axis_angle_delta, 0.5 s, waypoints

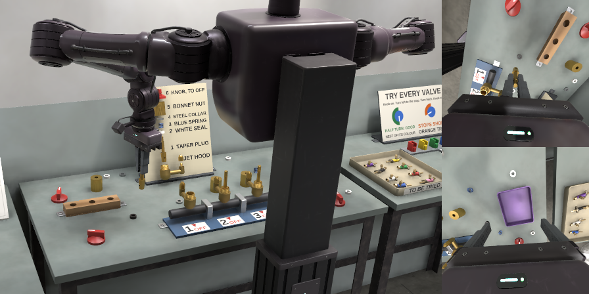R 395 -385 174, 0 0 -100, -10 -100 0, 110. L 327 236 159, 0 0 -100, 95 32 0, 9. Base. Camera -1121 741 896, 82 -42 -40, -43 -90 6

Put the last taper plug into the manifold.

right position: 0.0 -0.1 0.0
left position: -5.2 -9.8 0.7; rotation: -0.02 0.04 -1.00 6.6; gripper: 0.0
base: 0.0 0.0 0.0
